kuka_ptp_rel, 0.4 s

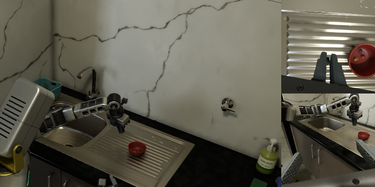R joints 42 29 -8 121 -68 83 -40, 348 -67 1080, -8 97 -22, 96 14 26, 110. L joints 68 58 -43 81 -123 102 49, 528 465 937, 26 21 -94, 64 -77 1, 8. Torso joints 314. Camera 223 -1062 2021, 21 85 -48, 98 -19 10

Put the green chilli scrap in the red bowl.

R: PTP_REL {A1 0.04, A2 -0.01, A3 -0.04, A4 0.04, A5 -0.03, A6 -0.02, A7 0.05}
L: PTP_REL {A1 4.52, A2 -11.32, A3 -4.05, A4 -8.12, A5 -2.90, A6 -2.86, A7 -6.88}
L: GRIP(6.2)
